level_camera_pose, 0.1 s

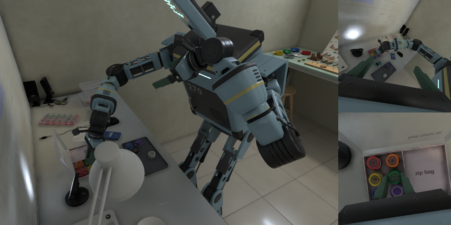R -361 733 830, -30 94 -19, -56 -1 83, 33. L -12 284 741, -70 52 48, 41 -25 88, 110. Base. Camera 763, 0 50 86, 100 -1 0
R410683457470594481444499583033 L497571435430552548541475588110 B500500500

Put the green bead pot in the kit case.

R410684457470594481444499583048
